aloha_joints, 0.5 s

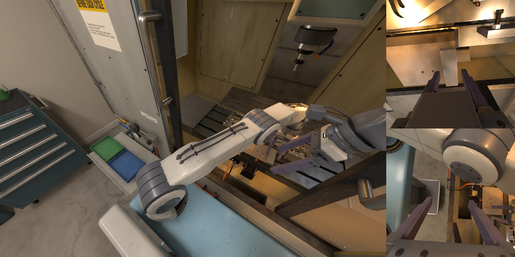R joints -8 -8 126 27 64 87, 533 -49 267, -3 41 -91, 100 -2 -4, 80. L joints -26 74 34 6 85 25, 766 -87 24, -26 0 -97, 0 -100 0, 46. Torso joints 840. Camera 226 46 603, 56 40 -72, 57 -82 0
[-0.462, 1.296, 0.593, 0.113, 1.492, 0.440, 0.58, -0.137, -0.147, 2.195, 0.478, 1.110, 1.517, 1.00, 0.840]

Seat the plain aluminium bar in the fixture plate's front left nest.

[-0.462, 1.318, 0.589, 0.113, 1.472, 0.438, 0.58, -0.136, -0.147, 2.195, 0.478, 1.110, 1.517, 1.00, 0.840]
